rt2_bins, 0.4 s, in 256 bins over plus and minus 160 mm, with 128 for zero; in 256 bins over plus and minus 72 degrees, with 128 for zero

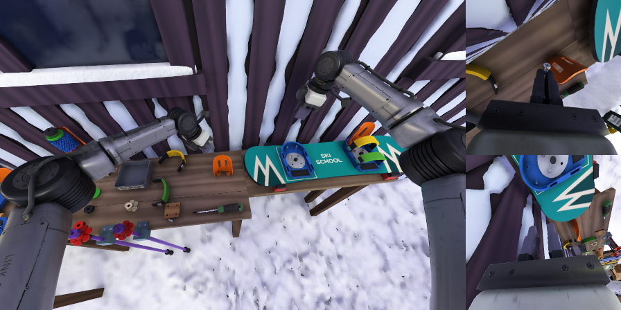R 663 -306 274, 2 18 -98, -95 30 4, 17. L 640 59 144, 4 -33 -94, -63 -74 23, 3. Base. Head -6 55. Camera 232 -8 661, 57 -6 -82, -11 -99 0

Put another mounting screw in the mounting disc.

0 94 194 135 131 113 187 210 87 108 143 110 108 100 255 128 128 128 128 128
